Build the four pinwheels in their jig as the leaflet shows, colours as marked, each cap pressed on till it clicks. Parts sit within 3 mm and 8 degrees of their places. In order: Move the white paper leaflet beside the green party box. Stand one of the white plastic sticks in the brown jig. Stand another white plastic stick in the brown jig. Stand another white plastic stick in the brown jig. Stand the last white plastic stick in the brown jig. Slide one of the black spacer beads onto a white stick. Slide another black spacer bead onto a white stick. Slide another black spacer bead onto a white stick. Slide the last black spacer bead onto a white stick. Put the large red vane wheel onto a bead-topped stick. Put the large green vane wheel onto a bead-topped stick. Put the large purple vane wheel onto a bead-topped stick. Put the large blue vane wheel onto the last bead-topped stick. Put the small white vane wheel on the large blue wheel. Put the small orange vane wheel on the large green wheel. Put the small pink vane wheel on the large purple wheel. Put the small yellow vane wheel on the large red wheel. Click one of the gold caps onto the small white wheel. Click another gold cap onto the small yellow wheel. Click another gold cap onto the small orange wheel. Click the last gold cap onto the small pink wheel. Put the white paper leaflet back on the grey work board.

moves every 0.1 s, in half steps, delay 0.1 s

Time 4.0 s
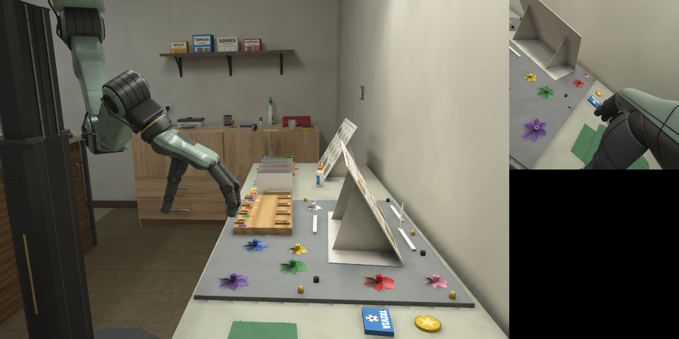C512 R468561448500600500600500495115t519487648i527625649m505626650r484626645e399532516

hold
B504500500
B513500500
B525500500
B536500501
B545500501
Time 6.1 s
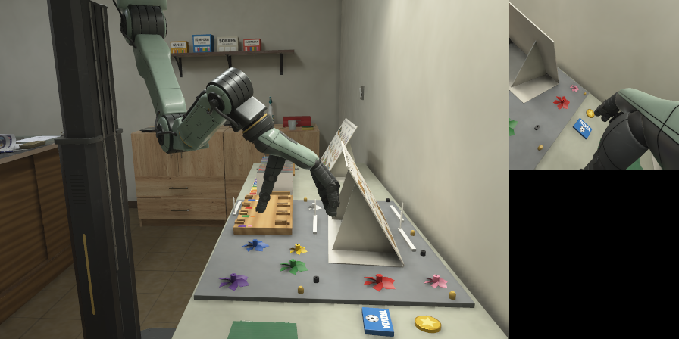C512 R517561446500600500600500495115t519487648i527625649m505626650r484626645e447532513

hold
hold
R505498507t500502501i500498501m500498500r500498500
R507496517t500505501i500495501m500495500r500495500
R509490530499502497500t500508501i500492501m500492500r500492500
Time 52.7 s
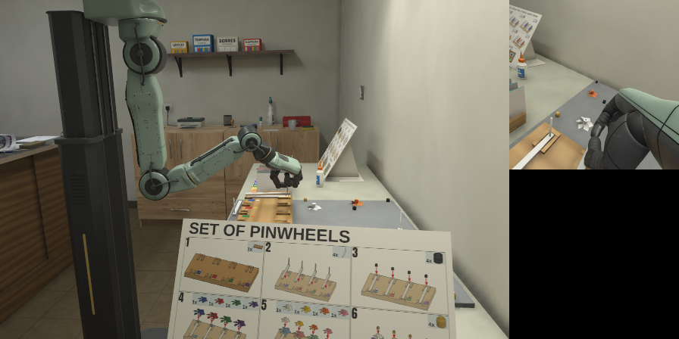C512 R526596604507594534599491505000t522545628i525563630m508554576r487552567e413581575

R496516500498504492500
R497514501
R497514501
R500512500501500498500
R500508500
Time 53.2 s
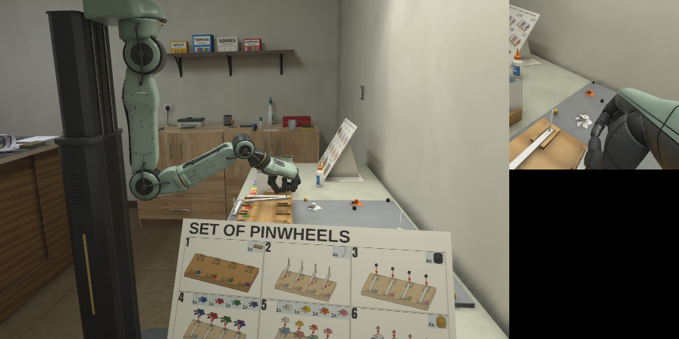C512 R525601603513594532599485503000t522545628i525563630m508554576r487552567e407581574

R497506501500500496500
R497506501499500493500
R496506500
R494504499499500497500
R493504501500500500500
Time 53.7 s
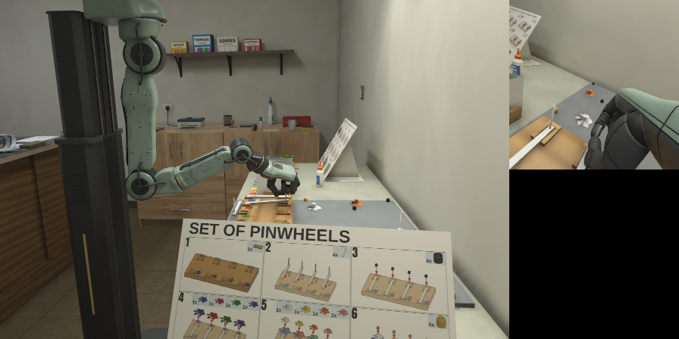C512 R525603604517593532598481503000t522545628i525563630m508554576r487552567e403580574

R495504502
R497506501500500504500
R500510500501500507500
R502510501501500507500
R502510501501500507500
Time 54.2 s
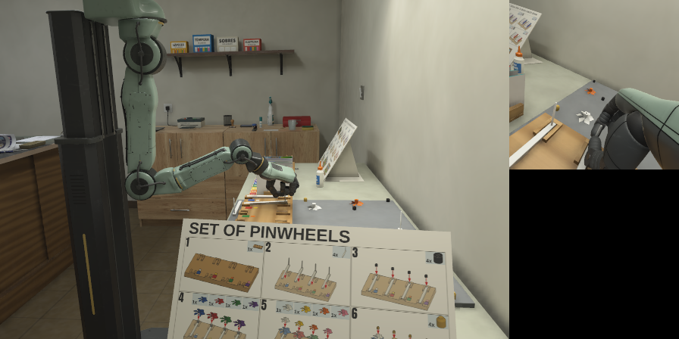C512 R524604604514593532599484503000t522546628i525564631m508554576r487552567e403580574

R503510499501500507500
R503508499502500505500
R502504501501500503500
R500502500
hold
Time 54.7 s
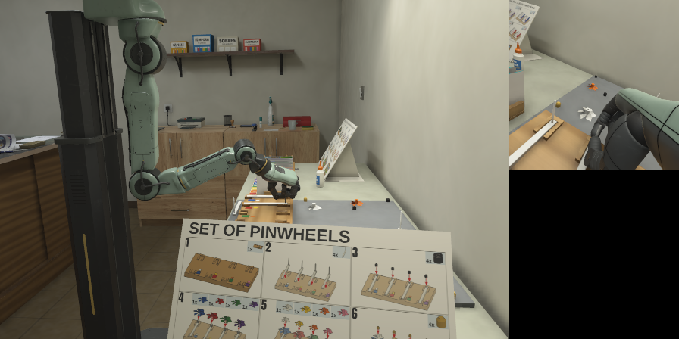C512 R524606604509594533599489502000t522546628i525564631m508554576r487552567e407581575

hold
Rt501504499i501495497
R500502500500498500500t500501500i500498499
Rt500499500i500501500
hold
R500502500500502500500t500499500i500501500
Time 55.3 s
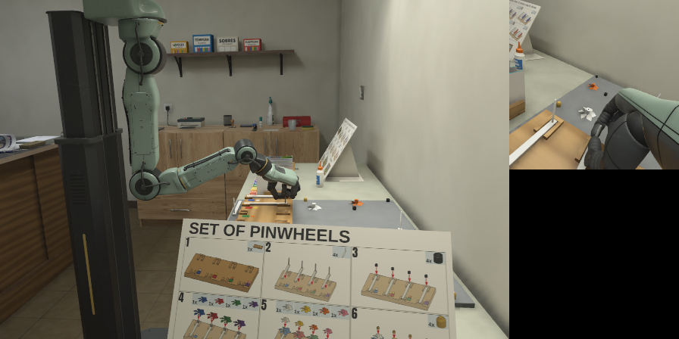C512 R524606604509594533599489503000t522545628i525564631m508554576r487552567e407581575

R500500500t500499500i500501500
R500492500t500496500i499503500
R501484498t500492500i498510500m500499504r500498503
R503478490i499510500m500498508r500497507
R505476478t500496501i499507500m500498509r500497509
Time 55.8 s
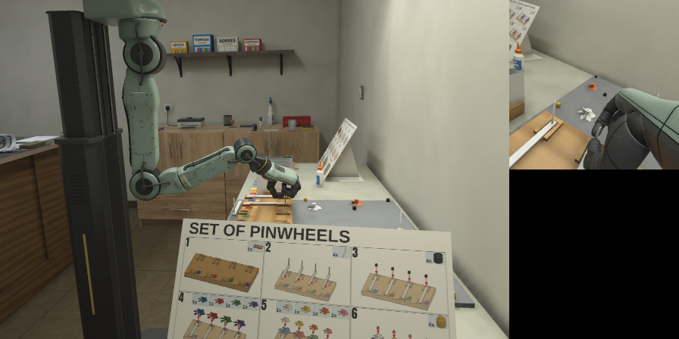C512 R524605603509594533599489503001t522541628i524569631m508554577r487551568e407581575

R511486458502502501500i500502500m500500507r500498508
R524498443502506501500t500501501m500501506r500500506
R543502437502506501500
R559500436504506502500r500500502
R578498440504508502500
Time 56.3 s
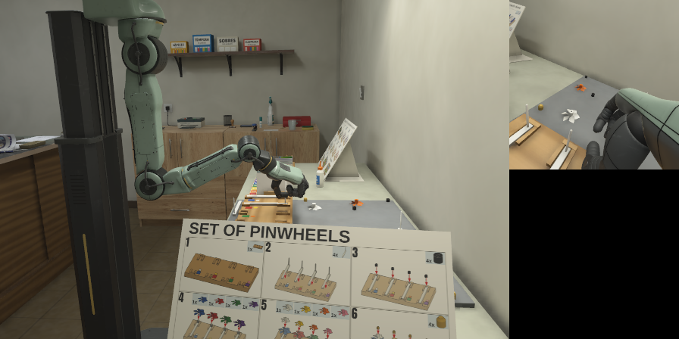C512 R530602592510593534599490499007t522537629i524575631m508552588r487549579e413581575

R589494443502510501500
R593494445503510499500
R594496444503508499500
R594498444503508499500
R594498444503510499500
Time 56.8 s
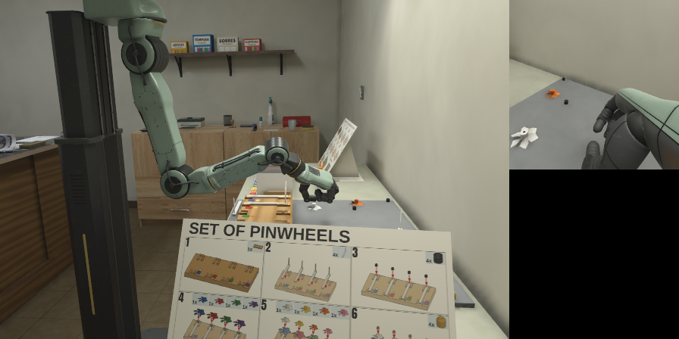C512 R553601576511592538599491492007t522538629i524575631m508553589r487548580e437578570

R594498444503510499500
R595498446503510499500
R595498446503510499500
R595498446503510499500
R591498449501510498500
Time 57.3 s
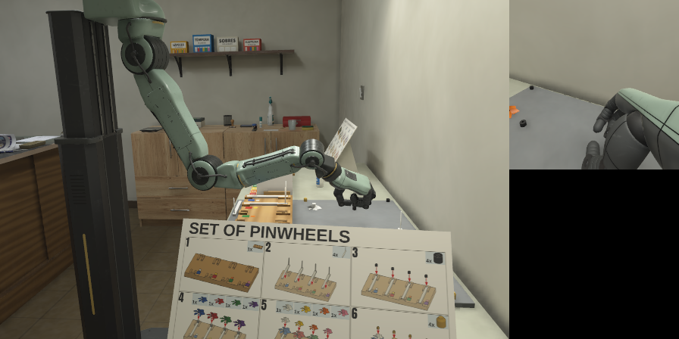C512 R579601560513590540598493484007t522538629i524575631m508553589r487548580e460569561

R587500451501510498500
R579502458501510498500
R572502464501508498500
R558504472501506498500
R543506482501506498500
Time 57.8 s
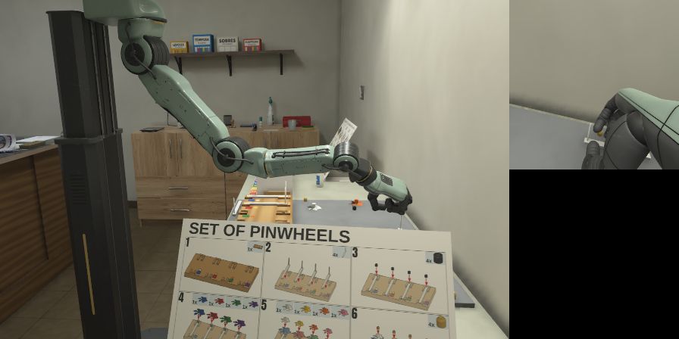C512 R602601547516589542597494477007t522538629i524575631m508553589r487548580e481552553

R527510492
R515510501
R507508504498502499500
hold
hold
